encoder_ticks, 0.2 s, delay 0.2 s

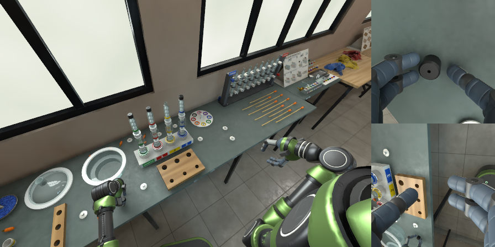R joints 59 4 134 67 -105 137, 388 -432 1108, 36 17 -92, -84 -37 -40, 34, tips 0 -26 145, 12 25 147, -12 25 146. L joints 12 -9 98 13 -59 155, 437 279 781, -13 2 -99, 98 -16 -13, 31, tips 0 25 145, 12 -24 147, -12 -24 146. Torso joints 687. Base. Camera 110 -15 1692, 66 -12 -74, -18 -98 0
2718,2092,3572,2813,854,3602,34,0,-26,145,12,25,147,-12,25,146,2180,1947,3168,2196,1372,3815,31,0,25,145,12,-24,147,-12,-24,146,687,0,0,2048

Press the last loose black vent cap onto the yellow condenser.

2719,2091,3572,2814,854,3602,34,0,-26,145,12,25,147,-12,25,146,2180,1947,3169,2196,1372,3815,16,0,18,145,12,-14,147,-12,-15,146,687,0,0,2048
